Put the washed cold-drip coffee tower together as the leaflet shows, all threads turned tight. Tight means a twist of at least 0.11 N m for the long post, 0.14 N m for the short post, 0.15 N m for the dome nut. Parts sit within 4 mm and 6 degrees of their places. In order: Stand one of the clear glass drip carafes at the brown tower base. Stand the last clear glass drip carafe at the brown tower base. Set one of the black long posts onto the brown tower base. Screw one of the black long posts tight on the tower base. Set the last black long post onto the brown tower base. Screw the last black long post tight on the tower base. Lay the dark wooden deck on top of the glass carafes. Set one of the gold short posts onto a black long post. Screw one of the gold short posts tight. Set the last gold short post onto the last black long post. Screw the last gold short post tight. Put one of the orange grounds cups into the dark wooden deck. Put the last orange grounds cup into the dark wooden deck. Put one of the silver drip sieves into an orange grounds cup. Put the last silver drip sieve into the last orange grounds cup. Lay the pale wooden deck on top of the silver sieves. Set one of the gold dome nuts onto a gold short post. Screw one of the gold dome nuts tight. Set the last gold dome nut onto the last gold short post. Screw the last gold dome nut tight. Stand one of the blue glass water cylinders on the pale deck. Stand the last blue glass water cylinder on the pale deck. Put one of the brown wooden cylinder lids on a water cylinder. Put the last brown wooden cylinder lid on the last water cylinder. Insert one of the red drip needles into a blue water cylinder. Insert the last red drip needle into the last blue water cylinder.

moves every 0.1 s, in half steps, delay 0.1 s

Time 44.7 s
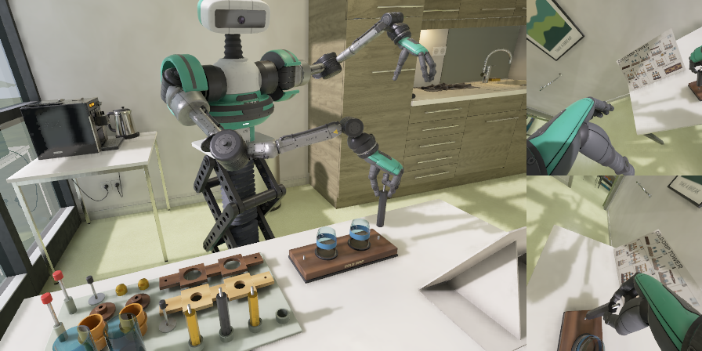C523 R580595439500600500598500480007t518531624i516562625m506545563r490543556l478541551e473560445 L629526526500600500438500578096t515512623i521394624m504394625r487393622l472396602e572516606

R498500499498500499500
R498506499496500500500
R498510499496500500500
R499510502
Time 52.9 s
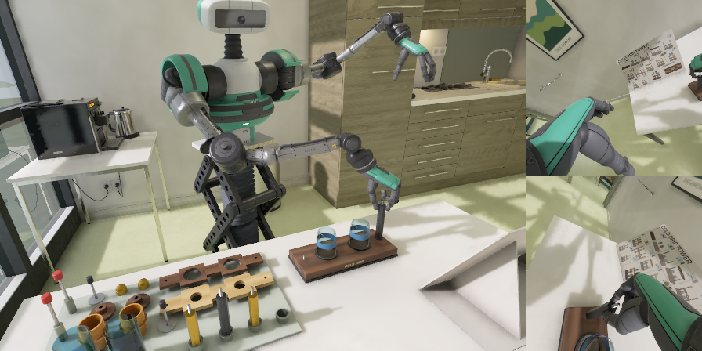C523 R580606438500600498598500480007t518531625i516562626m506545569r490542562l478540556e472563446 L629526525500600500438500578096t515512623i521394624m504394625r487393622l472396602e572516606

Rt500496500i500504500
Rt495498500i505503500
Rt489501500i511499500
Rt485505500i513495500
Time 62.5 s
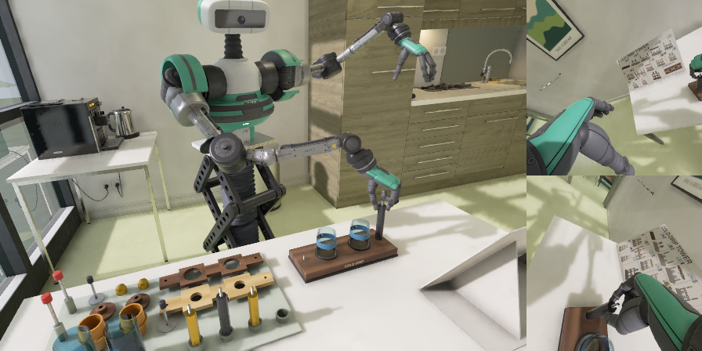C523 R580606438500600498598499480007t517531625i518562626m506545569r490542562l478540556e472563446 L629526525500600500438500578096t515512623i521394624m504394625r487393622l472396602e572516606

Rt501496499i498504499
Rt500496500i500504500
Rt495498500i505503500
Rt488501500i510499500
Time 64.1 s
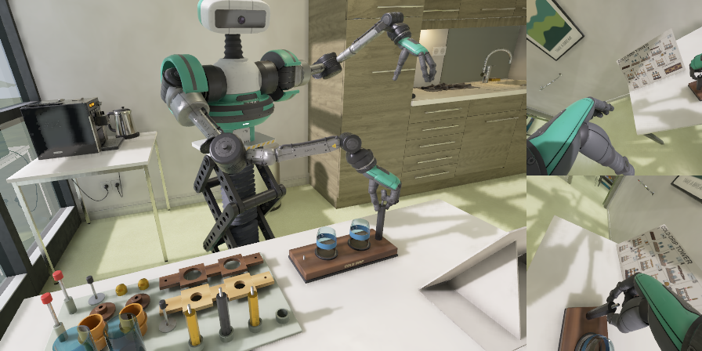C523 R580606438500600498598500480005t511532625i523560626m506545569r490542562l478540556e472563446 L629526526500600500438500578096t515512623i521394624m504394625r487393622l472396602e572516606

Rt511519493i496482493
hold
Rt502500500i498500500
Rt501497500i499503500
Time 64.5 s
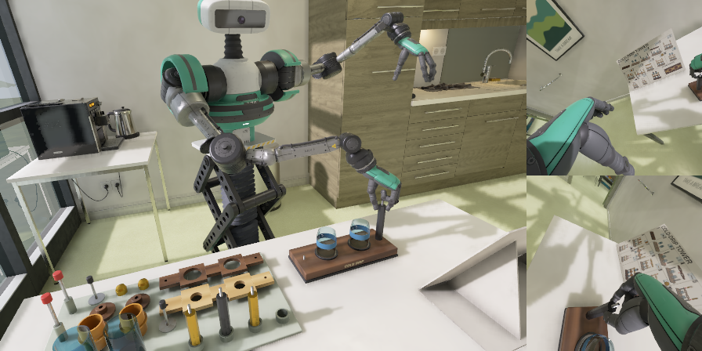C523 R580606438500600498598500480007t518531625i516562626m506545569r490542562l478540556e472563446 L629526525500600500438500578096t515512623i521394624m504394625r487393622l472396602e572516606

Rt500496500i499504500
Rt497497499i502503499
Rt491499499i508501499
Rt486503500i513497500
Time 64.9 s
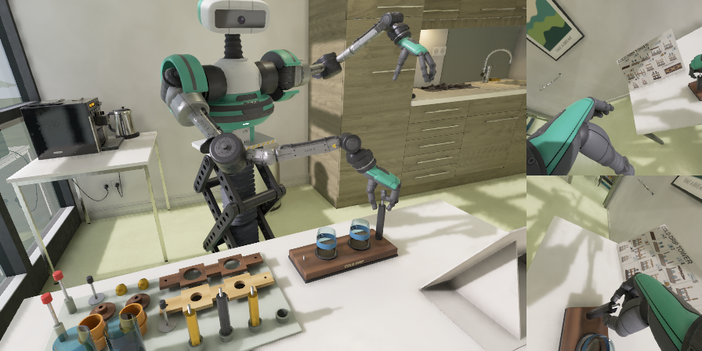C523 R580606439500600498598500480013t516527624i516566625m506545569r490542562l478540556e472563446 L629526526500600500438500578096t515512623i521394624m504394625r487393622l472396602e572516606

Rt486506500i513494500
Rt493508500i506492500
Rt504513499i498488498
Rt512517497i493484495
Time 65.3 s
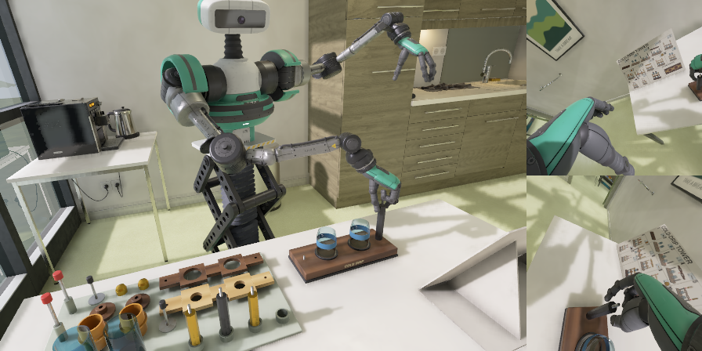C523 R580606438500600498598500480004t502534624i530559625m506545569r490542562l478540556e472563446 L629526526500600500438500578096t515512623i521394624m504394625r487393622l472396602e572516606

Rt513516496i492483494
Rt514511498i493487495
Rt514511497i493486494
Rt514512496i493486494
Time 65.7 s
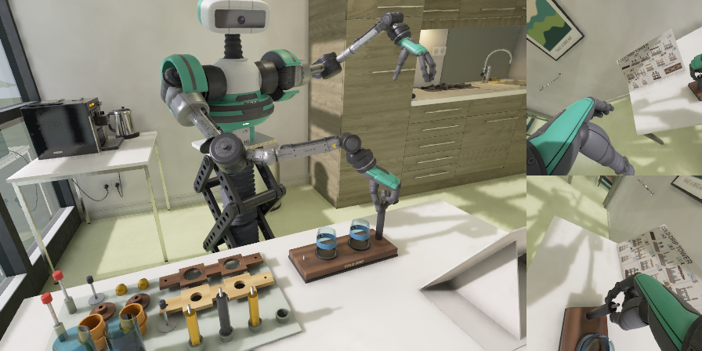C523 R580606438500600498598499480001t506535625i527558626m506545569r490542562l478540556e472563446 L629526526500600500438500578096t515512623i521394624m504394625r487393622l472396602e572516606

Rt514514495i493485493
Rt514516494
Rt513518493
Ri498482493
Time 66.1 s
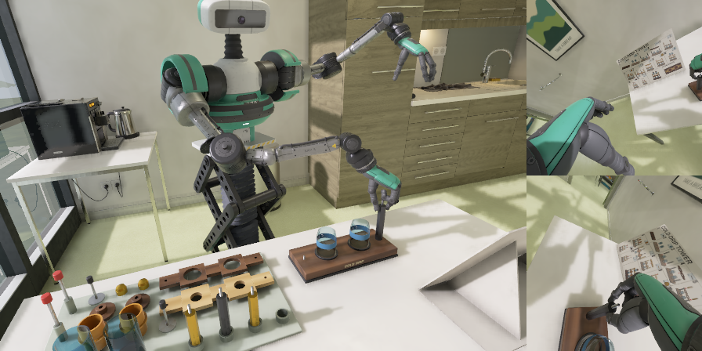C523 R580606438500600498598500480007t513532625i521561626m506545569r490542562l478540556e472563446 L629526526500600500438500578096t515512623i521394624m504394625r487393622l472396602e572516606

Ri498481493
hold
Rt502498500i498502500
Rt501496500i500505500
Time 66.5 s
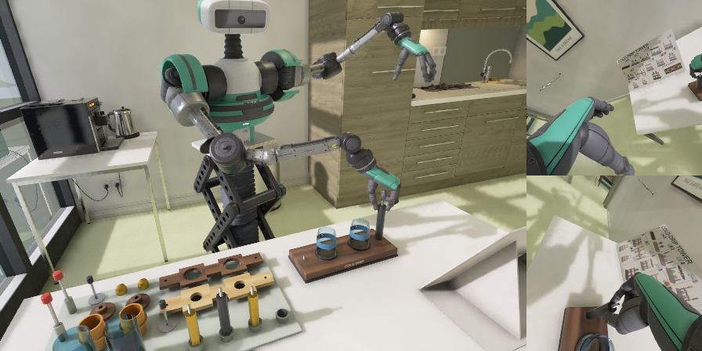C523 R580606438500600498598500480007t518531625i515562626m506545569r490542562l478540556e472563446 L629526526500600500438500578096t515512623i521394624m504394625r487393622l472396602e572516606

Rt499496500i501504500
Rt493498499i505502499
Rt487502500i511498500
Rt485505500i513495500
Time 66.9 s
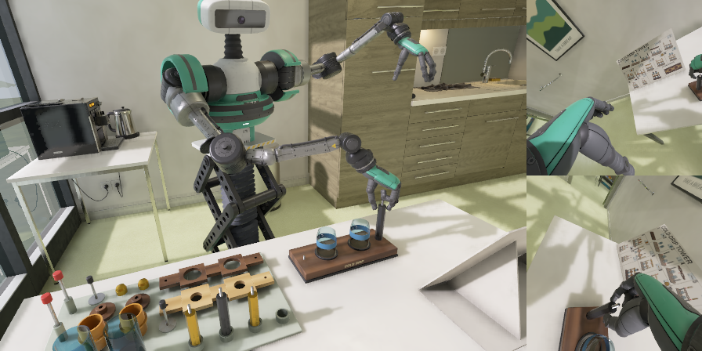C523 R580606438500600498598500480013t514527624i519566625m506545569r490542562l478540556e472563446 L629526526500600500438500578096t515512623i521394624m504394625r487393622l472396602e572516606

Rt490507500i510493500
Rt500510499i502490499
Rt509515498i494486496
Rt513517496i491483494
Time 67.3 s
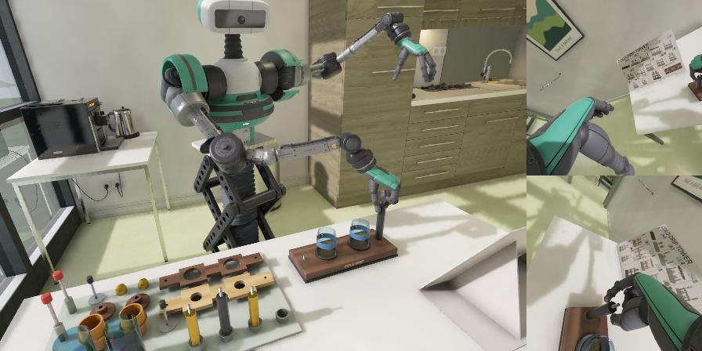C523 R580606438500600498598500480001t504535624i530558625m506545569r490542562l478540556e472563446 L629526526500600500438500578096t515512623i521394624m504394625r487393622l472396602e572516606

Rt515511498i493487495
hold
Rt514512496i494486494
Rt514514495
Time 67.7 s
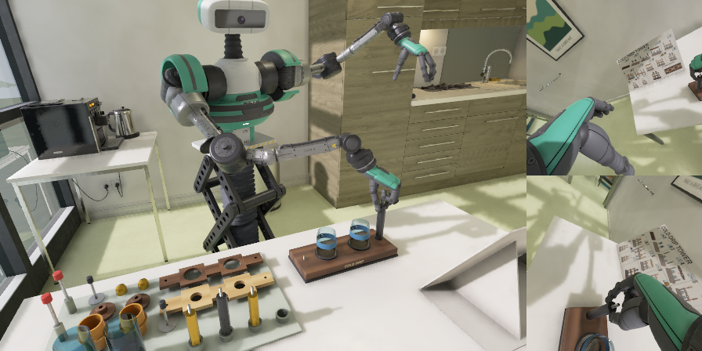C523 R580606438500600498598499480002t507535625i527558626m506545569r490542562l478540556e472563446 L629526526500600500438500578096t515512623i521394624m504394625r487393622l472396602e572516606

Rt513515494i493484493
Rt513517494
Rt512518493
Rt510520493i498481493
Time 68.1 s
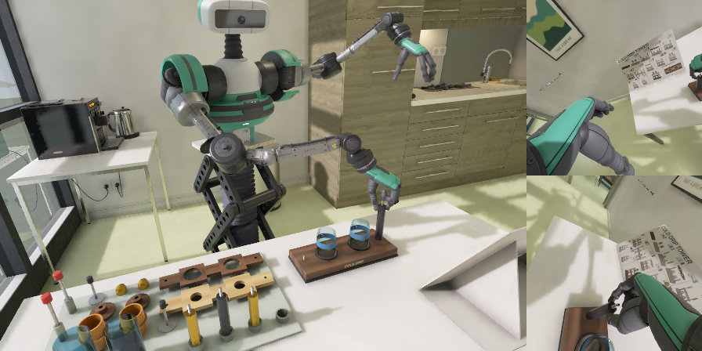C523 R580606438500600498598499480007t513531625i520562626m506545569r490542562l478540556e472563446 L629526526500600500438500578096t515512623i521394624m504394625r487393622l472396602e572516606

hold
R499500502t502500499i498501499
Rt500496499i500504499
Ri499504499
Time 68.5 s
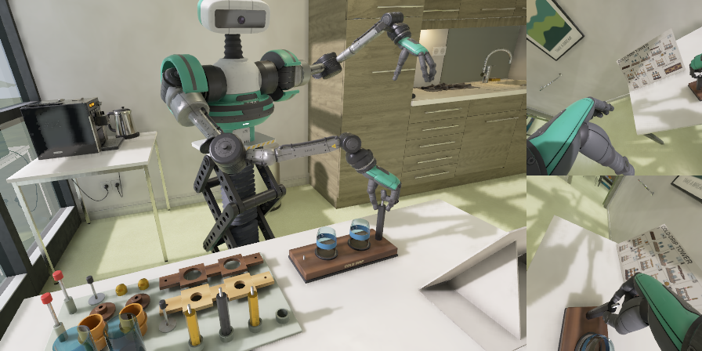C523 R580606438500600498598500480009t519530625i515563626m506545569r490542562l478540556e472563446 L629526526500600500438500578096t515512623i521394624m504394625r487393622l472396602e572516606

Rt495497500i503503500
Rt489500500i509500500
Rt485504500i514496500
Rt487507500i512494500
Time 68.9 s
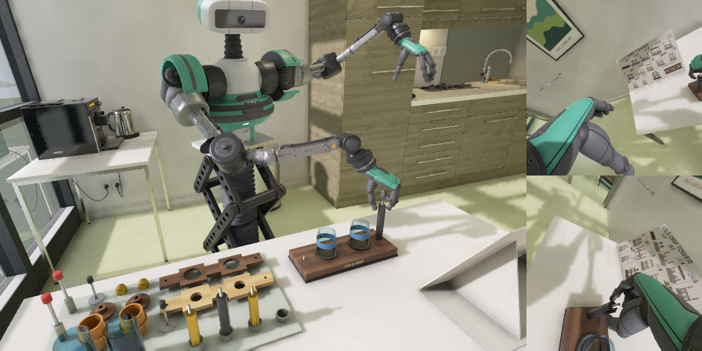C523 R580606439500600498598500480013t511527624i521566625m506545569r490542562l478540556e472563446 L629526526500600500438500578096t515512623i521394624m504394625r487393622l472396602e572516606

Rt496509500i505492500
Rt506513499i497487498
Rt512517497i492483495
Rt515511498
